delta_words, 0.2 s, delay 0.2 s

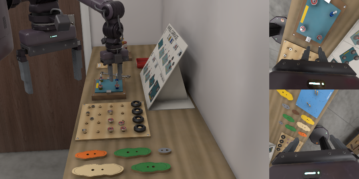R -188 259 662, 0 100 -1, -77 0 -64, 110. L -92 481 1255, 0 100 0, 90 0 44, 28. Base. Camera 571, -1 39 92, 100 2 0

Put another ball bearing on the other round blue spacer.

R right 1 down 1 near 1 tipaway 0 L left 3 up 3 near 103 ccw 5 B500500500
